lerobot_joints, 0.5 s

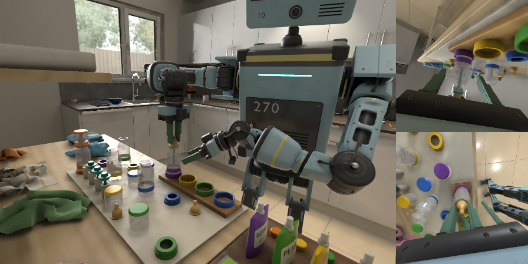R joints 111 73 -99 134 89 -86 -22, 332 -310 166, 1 0 -100, -99 13 -1, 25. L joints 58 -1 -83 103 18 -52 30, 313 -257 104, 29 -81 -51, 95 33 1, 72. Torso joints 491. Base. Camera 907 128 380, -83 -49 -25, -51 86 3
{"right_j1.pos": 110.9, "right_j2.pos": 72.9, "right_j3.pos": -99.4, "right_j4.pos": 133.5, "right_j5.pos": 88.9, "right_j6.pos": -86.3, "right_j7.pos": -22.2, "right_grip.pos": 23, "left_j1.pos": 58.4, "left_j2.pos": -1.4, "left_j3.pos": -83.0, "left_j4.pos": 103.5, "left_j5.pos": 18.3, "left_j6.pos": -52.1, "left_j7.pos": 30.4, "left_grip.pos": 65, "t1.pos": 490.6, "forward.pos": 0.0, "left.pos": 0.0, "turn_left.pos": 0.0}

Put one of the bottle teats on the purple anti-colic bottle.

{"right_j1.pos": 110.9, "right_j2.pos": 72.8, "right_j3.pos": -99.3, "right_j4.pos": 133.2, "right_j5.pos": 89.4, "right_j6.pos": -86.4, "right_j7.pos": -22.5, "right_grip.pos": 36, "left_j1.pos": 58.4, "left_j2.pos": -1.4, "left_j3.pos": -83.0, "left_j4.pos": 103.5, "left_j5.pos": 18.3, "left_j6.pos": -52.1, "left_j7.pos": 30.4, "left_grip.pos": 65, "t1.pos": 490.5, "forward.pos": 0.1, "left.pos": 0.0, "turn_left.pos": 0.0}
